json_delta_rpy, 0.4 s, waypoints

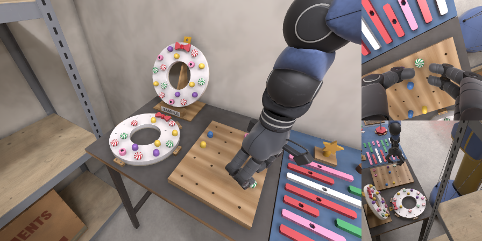R 687 -189 867, 1 1 -100, -83 55 0, 27, tips 0 -26 158, 15 24 160, -15 24 160. Base. Camera 366 -138 1263, 70 34 -62, 43 -90 -1

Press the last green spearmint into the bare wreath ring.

{"arm": {"position": {"x": 2.4, "y": -10.2, "z": -2.5}, "rotation": {"roll": -0.4, "pitch": -0.1, "yaw": -1.0}, "thumb": {"thumb_x": 0.0, "thumb_y": 0.3, "thumb_z": 0.2}, "index": {"index_x": 0.0, "index_y": 0.3, "index_z": 0.1}, "middle": {"middle_x": 0.0, "middle_y": -0.1, "middle_z": -0.6}}}
